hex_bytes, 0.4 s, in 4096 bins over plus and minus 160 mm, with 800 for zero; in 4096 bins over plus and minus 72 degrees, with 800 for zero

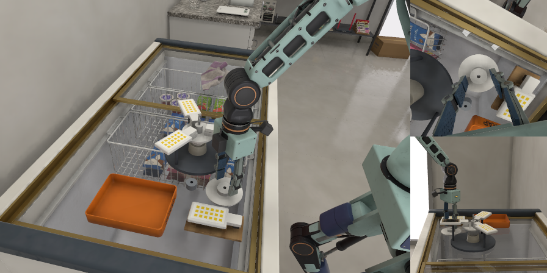R 92 559 521, 0 100 0, 48 0 -88, 54. Base. Camera 605, 4 62 78, 100 -6 0

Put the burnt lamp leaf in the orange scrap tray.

87E5E33CF80380193C9B4800800800
